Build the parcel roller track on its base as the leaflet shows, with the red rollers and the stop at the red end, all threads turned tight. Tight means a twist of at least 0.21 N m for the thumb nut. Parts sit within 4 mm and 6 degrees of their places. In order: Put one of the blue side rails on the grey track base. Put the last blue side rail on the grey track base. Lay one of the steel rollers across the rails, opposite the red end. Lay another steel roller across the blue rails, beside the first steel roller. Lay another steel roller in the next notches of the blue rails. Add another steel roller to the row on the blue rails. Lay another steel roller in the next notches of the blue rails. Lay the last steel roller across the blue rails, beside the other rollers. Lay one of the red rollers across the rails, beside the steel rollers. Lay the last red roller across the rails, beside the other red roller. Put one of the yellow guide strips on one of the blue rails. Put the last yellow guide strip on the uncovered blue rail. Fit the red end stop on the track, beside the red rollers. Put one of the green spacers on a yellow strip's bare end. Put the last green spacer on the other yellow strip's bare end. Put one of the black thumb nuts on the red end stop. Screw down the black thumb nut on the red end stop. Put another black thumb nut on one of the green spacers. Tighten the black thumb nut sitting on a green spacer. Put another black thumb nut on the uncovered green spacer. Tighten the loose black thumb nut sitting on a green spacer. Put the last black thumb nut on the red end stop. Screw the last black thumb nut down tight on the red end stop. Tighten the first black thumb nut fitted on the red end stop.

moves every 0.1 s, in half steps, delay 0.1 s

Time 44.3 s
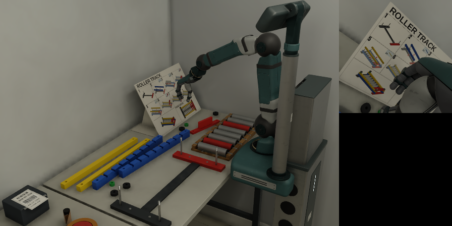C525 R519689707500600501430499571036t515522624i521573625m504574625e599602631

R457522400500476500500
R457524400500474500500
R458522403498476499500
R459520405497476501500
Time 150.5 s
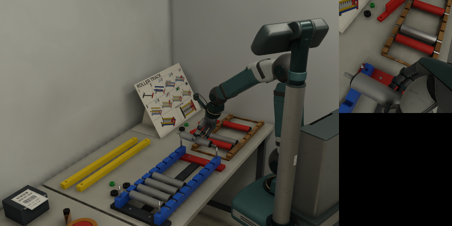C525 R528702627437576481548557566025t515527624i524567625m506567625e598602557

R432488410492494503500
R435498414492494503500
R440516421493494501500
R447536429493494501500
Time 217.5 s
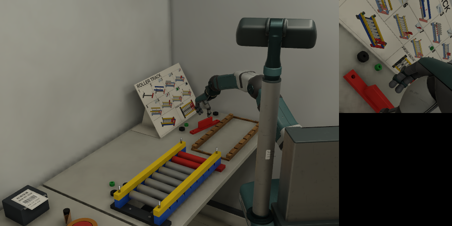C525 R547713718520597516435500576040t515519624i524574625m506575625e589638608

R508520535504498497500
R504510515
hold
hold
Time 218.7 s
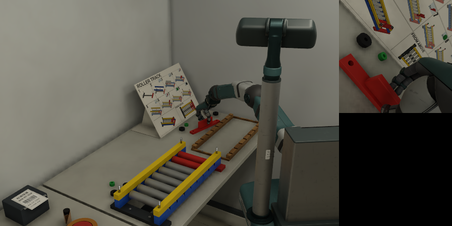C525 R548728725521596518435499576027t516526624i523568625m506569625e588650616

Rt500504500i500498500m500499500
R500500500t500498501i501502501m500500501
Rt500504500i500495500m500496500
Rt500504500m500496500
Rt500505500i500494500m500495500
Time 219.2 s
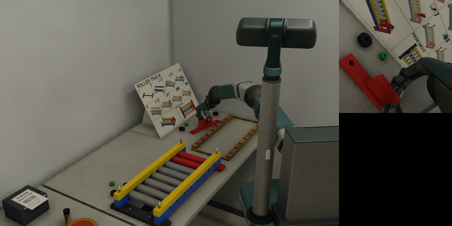C525 R548728725521596519435499576023t516528624i524565626m506567625e588651616

Rt500504500i500494500m500496500
Rt499504500i500494500m500496500
Rt499504500i500494500m500495500
Rt500504500i500494499m500495500
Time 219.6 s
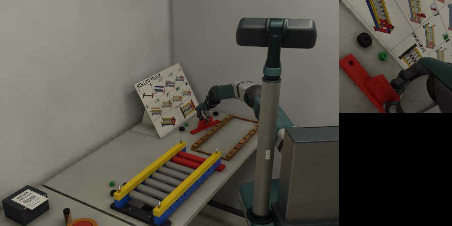C525 R548728725521596519435499576012t515533624i524559626m506561625e588651616

Rt500499500i500499499m500495500
Rm500495500
Rt500505498i499497499m500499499
Rt501513497i499494499m500498499
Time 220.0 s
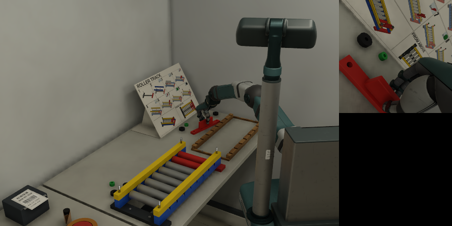C525 R548728725521596519435499576010t515532625i524557625m506557626e588651616

Rt502518495i499492498m499496497
R498498499t502518494i498491497m499494497
R494486493i498490496m499493496
R486474487500498500500
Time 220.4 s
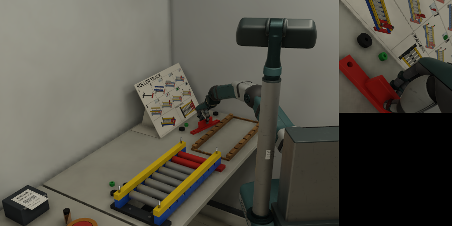C525 R548728725521596518435499576007t515535624i524557626m506558625e588651616

R470474470500494500500t502516495m500493497
R452484453498490499500
R437488441500488500500
R431492434500486500500
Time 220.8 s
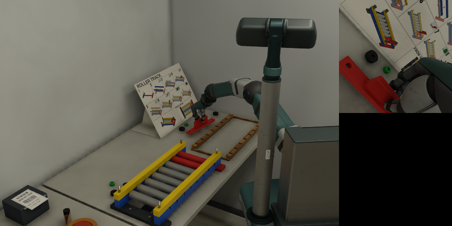C525 R540723717520596519431500572007t515535624i524556625m506557625e586645612

R426494427498484499500
R420496425500484500500
R420496425500484500500
R422498426498484499500
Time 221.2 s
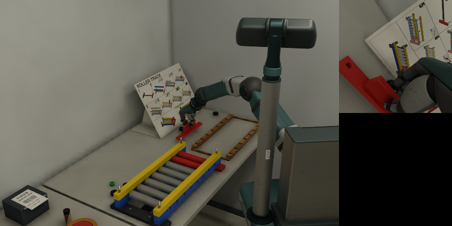C525 R523722702517596522423499564007t515535625i524556625m506557625e581638605

R427502430498484499500
R432504437500486500500
R442510446499488502500
R452518455500490500500
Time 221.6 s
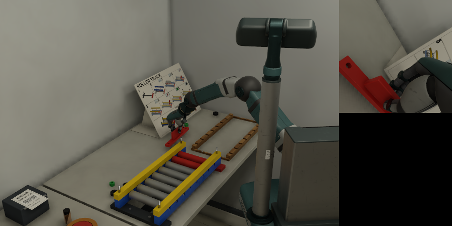C525 R508723688515596524416500554007t515535625i524556625m506557625e575635599

R468524469500494500500
R481524480497498501500
R491514491491508505500
R496504500487520509500
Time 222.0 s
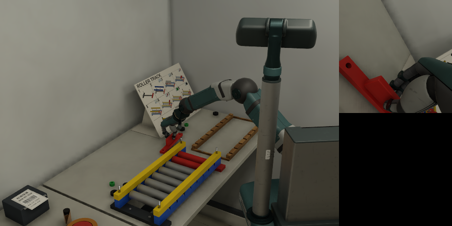C525 R502728682514596522415500552007t515535625i524556625m506557625e572636597

R501500503485524513500
R503500504485526513500
R503500504485526513500
R503500504486524511500
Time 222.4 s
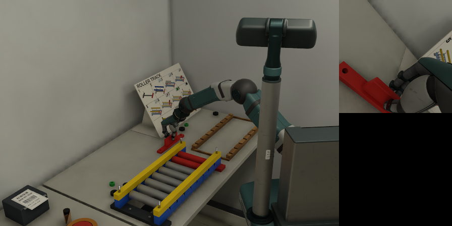C525 R502728682508599510426499567007t514534625i524555625m506557625e572638598

R504500502488524512500
R504500502487526514500
R504500502486528516500t505517494
R502500501489526515500
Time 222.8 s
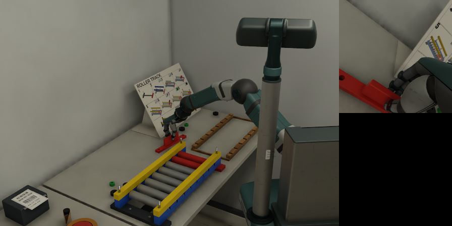C525 R502728682499600499440500580007t513534625i524555625m506558625e572638599

R502500501491524515500
R502500501491526515500
R503500499491526518500
R504500500493526519500
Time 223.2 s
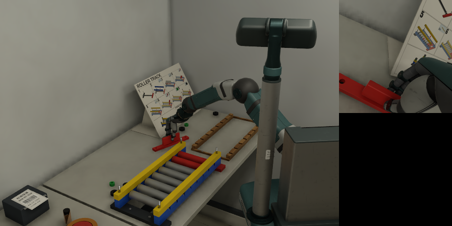C525 R502728682486599493457500590007t514534625i524555625m506557625e573637599

R504500500493524519500
R503502499493524519500
R503502499493524519500
R503502499494524522500
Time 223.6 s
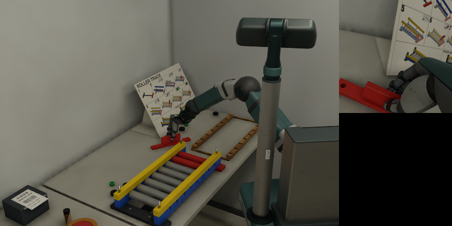C525 R502728682471595492474500597007t514534624i524555625m506557625e574635598

R503502499496522522500
R504502497496522522500
R505502498496522522500
R505502498498520523500
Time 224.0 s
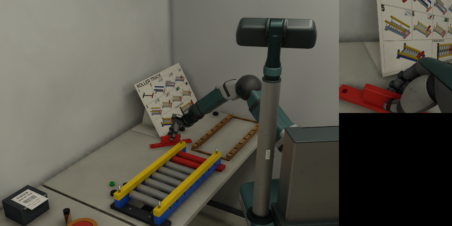C525 R503728682454589496492500600007t514534624i524555625m506557625e576633597

R504504497499518526500
R502504496501518527500t505517495i498490497m499494498
R504504497501518527500
R504504497501516527500
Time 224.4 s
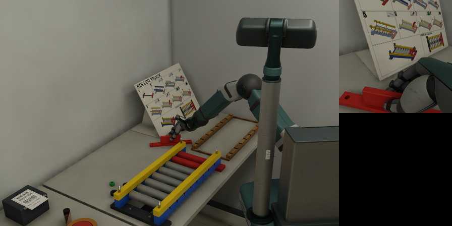C525 R503728682438578504506500600007t515534625i524555626m506558625e576632597

R504504497502514528500
R504504497504514529500
R504504497503512530500
R502502496504510529500t504517494i497489495
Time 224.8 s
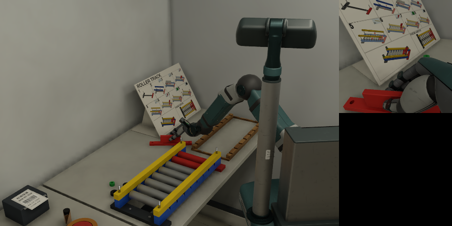C525 R503728682424563513517500599007t516535625i525556626m506558625e576633597

R501488498503506517500
R500472500
R500460500
R500460500
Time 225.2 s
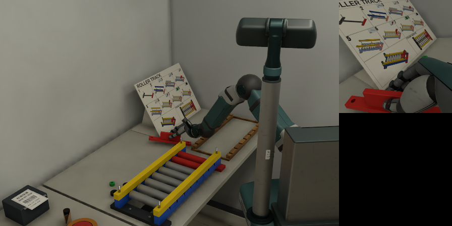C525 R503724682418555517521500598007t516535625i525556626m506557625e576633597

R500474500
hold
hold
hold
R500478500
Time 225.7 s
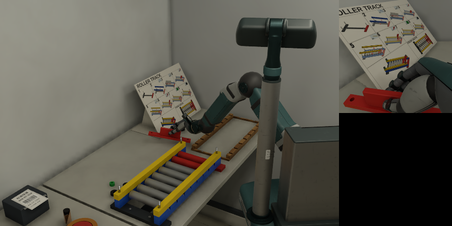C525 R503720682418555517521500598007t516535625i525556626m506557625e578630595

R500454500t502516494m500494497
R501434498
R501424498
R500432500
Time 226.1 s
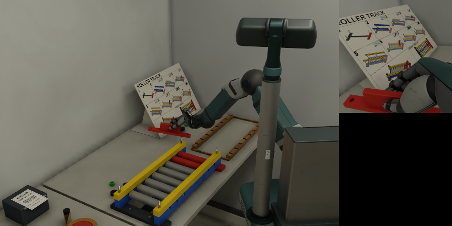C525 R503711682418555517521500598007t515534625i524555625m506557625e580626592

R500446500
R500470500
hold
hold
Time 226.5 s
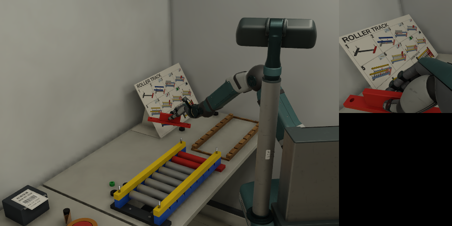C525 R503700682418555517521500598007t515534624i524555625m506557625e584621587

hold
R498498499 B500500499
B496500495
B489500487
R502498496502500501500 B481500477
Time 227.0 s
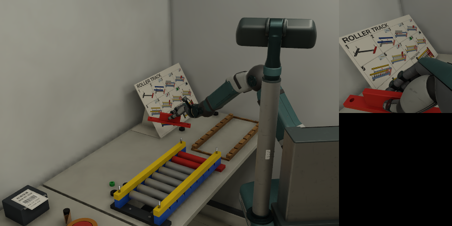C525 R503700682418555517521500598007t515534624i524555625m506557625e584621587

R503498499 B474501467
B467501458
R503498499 B460502452
B454502445
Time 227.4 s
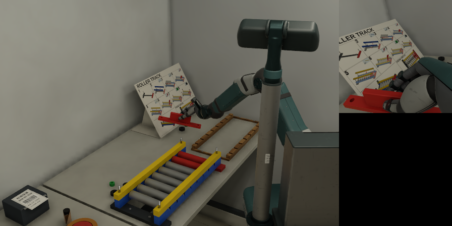C525 R518700681420555525530500595007t515534624i524555625m506557625e589621579

R503498499 B449503439
Ri497488495m500495498 B445504433
B441504429
B437504426
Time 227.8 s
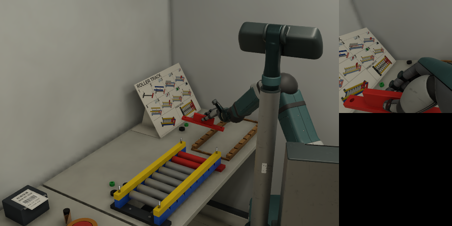C525 R547700674426555540547500588007t515534624i524555625m506557625e598621561

R500498500 B434505423
B433505420
B433505421
R500500500 B434505422
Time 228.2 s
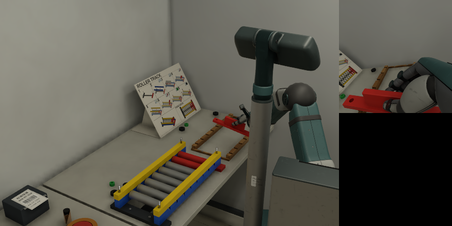C525 R581700657438555556567500574007t515534624i525555625m506557625e603621535

B434505422
B436505425
B440505429
B444504434
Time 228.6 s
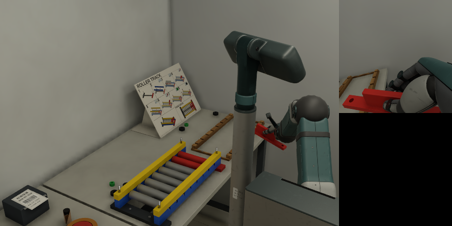C525 R610700633453555569583500556007t515534624i525555625m506557625e603621509

B448504441
R498500499 B453503446
R500500500 B459503453
B466502460
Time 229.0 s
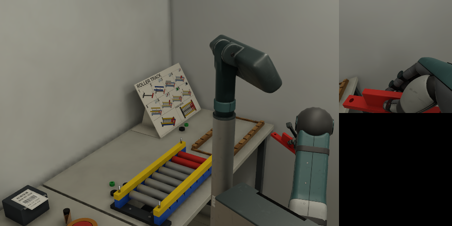C525 R629700609467555577592500539007t515534624i525555625m506557625e597621489

B472502469
R499500502 B480502478
B487501487
R499500502 B495501494
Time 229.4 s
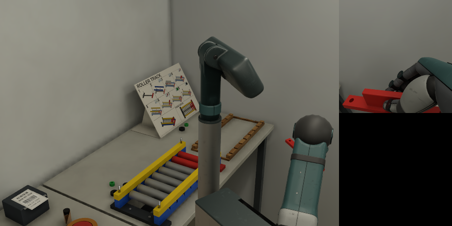C525 R636700594476555580596500529007t515534624i525555625m506557625e593621478

hold
hold
hold
hold
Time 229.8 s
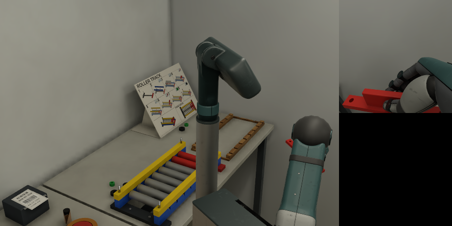C525 R636700593476555580596500529007t515534624i525555625m506557625e592621477

hold
hold
hold
hold
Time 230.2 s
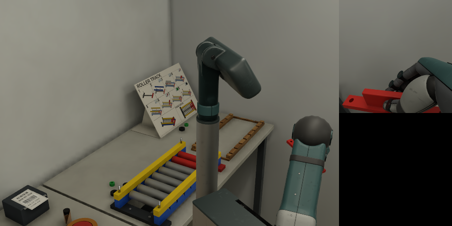C525 R637700593476555580596500528007t515534624i525555625m506557625e592621477

R487486505500498500500 B500500500
R470476512499494502500
R444478525497490501500
R422488534496486500500
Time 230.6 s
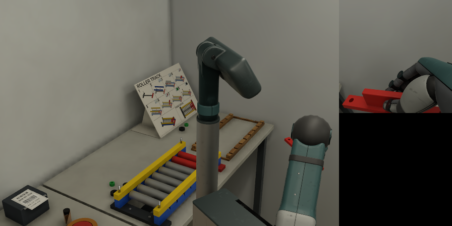C525 R634697594475555580595500530007t515534624i525555625m506557625e591620476

R408494541495484502500
R403494542495482502500
R400494543496482500500
R399496545495482502500
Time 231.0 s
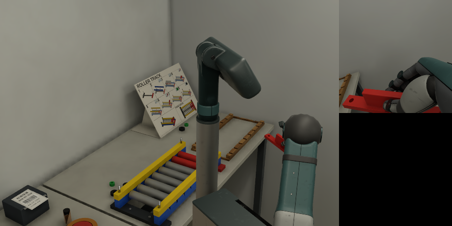C525 R615695603465557574591502541007t515534624i525555625m506557625e585620479

R399496545495482502500
R397496544497482501500
R397496544497484501500t504516495
R397494544495484502500
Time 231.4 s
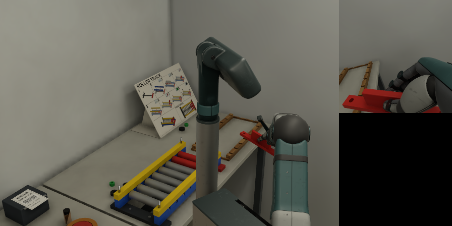C525 R593695612455560567585504553007t515534624i525555625m506557625e579623484

R397494544495484502500
R398494543496484500500
R398496543496484500500
R400496543496484500500
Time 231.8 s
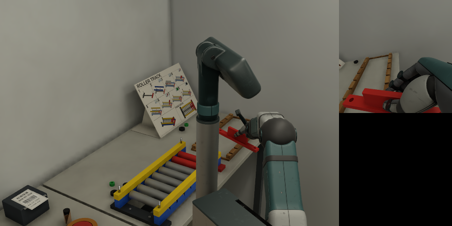C525 R570694622447562558578507563007t515534625i525555625m506557625e573628490

R403496542496486500500
R408498541496486500500
R414500537497488501500
R423504532497490501500
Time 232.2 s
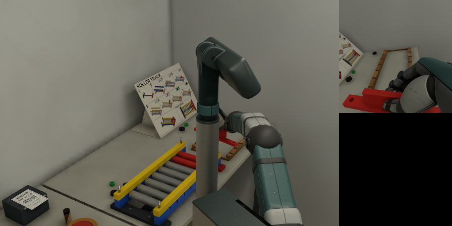C525 R549694632442565549570510570007t515534625i525555625m506557625e566638498

R437508526498492499500
R451510519498494499500
R475506510500496500500
R492502503
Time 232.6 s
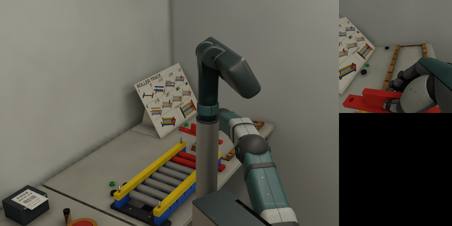C525 R535696638439566544566512575007t516534625i525555625m506557625e560648504

hold
hold
R499506497
R499514497
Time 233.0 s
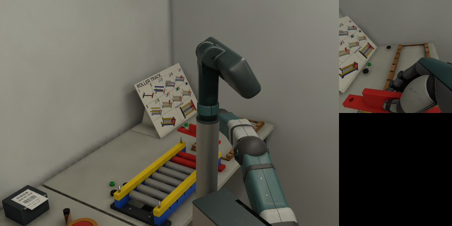C525 R534696638439566544565511575007t516534625i525555625m506557625e560649505

R499518497501498498500
R499518497
R499514497
R501512498
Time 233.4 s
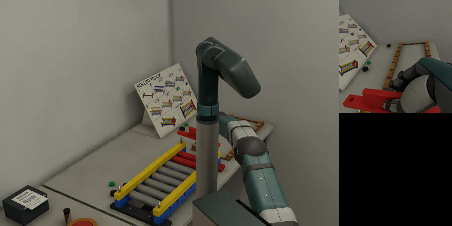C525 R534700638439566543565510576007t516534625i525555625m506557625e560649505

R501512498
R501514498
R500516500
R500516500
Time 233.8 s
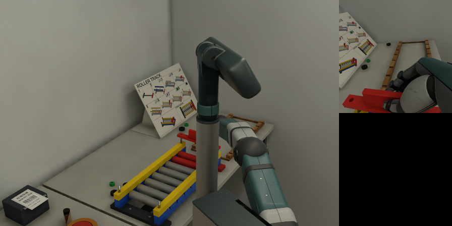C525 R534703637439566543565510576007t515534625i525555625m506557625e560650505

hold
R501502498
hold
hold
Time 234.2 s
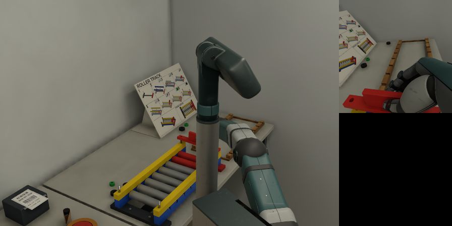C525 R534705637439566543565510576007t516534625i525555625m506557625e560651505

R499502502
R496504505
R496506503501498498500
R498504499
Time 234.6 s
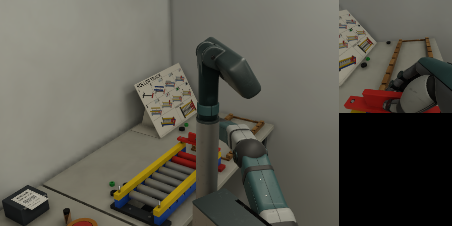C525 R533706638439566543564510576007t515534625i525555625m506557625e559652506

R501502494500500500500
R503504488
hold
hold
